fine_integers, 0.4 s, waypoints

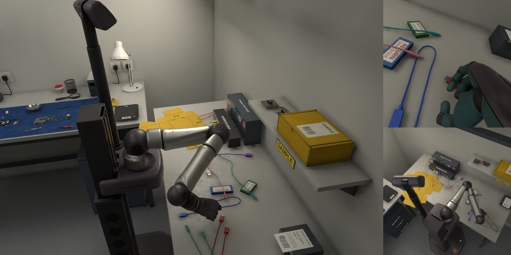R 317 -213 888, 5 33 -94, 99 -15 0, 9, tips 17 30 106, 18 64 108, 7 43 74, -10 40 66, -21 39 59. Base. Camera 142 -1012 1819, 13 84 -53, 98 -17 -4
31688,-21256,88822,-21937,-18941,-3727,920,1749,2954,10612,1784,6424,10784,671,4323,7380,-978,3998,6594,-2141,3867,5927,0,0,0

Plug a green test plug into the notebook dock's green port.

28261,-32441,87930,-18766,-21720,-3151,929,1741,2938,10612,1819,6351,10713,670,4351,7301,-984,4000,6597,-2119,3859,5922,3,6,0
